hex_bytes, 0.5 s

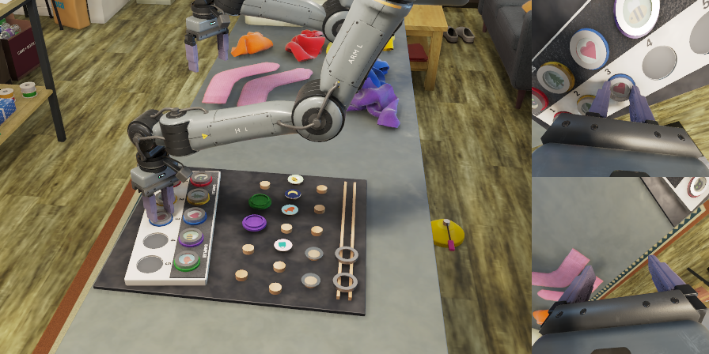R -156 623 1484, 0 100 0, -69 0 -73, 94. L -244 812 1078, 0 100 0, -71 0 -70, 35. Base. Camera 859, 0 56 83, 100 1 0

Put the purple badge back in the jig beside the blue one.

800800800800800800000A495EE6E78057FA7FC732800800800
